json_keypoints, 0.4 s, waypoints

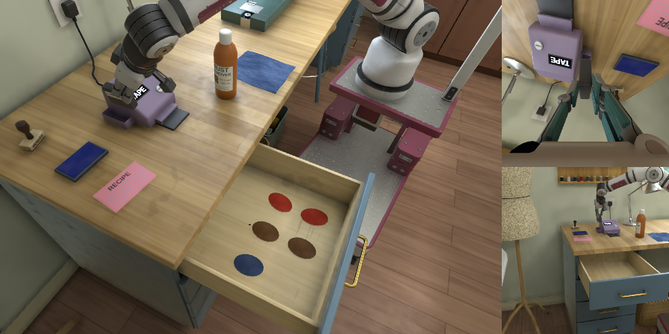R 862 -450 377, -2 -60 -80, 94 26 -22, 22. Camera 1197 125 856, -53 -33 -78, -58 81 5
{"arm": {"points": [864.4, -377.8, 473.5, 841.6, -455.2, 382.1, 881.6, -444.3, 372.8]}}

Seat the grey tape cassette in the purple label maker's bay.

{"arm": {"points": [879.6, -410.8, 470.6, 853.6, -487.6, 380.2, 888.7, -480.8, 371.8]}}
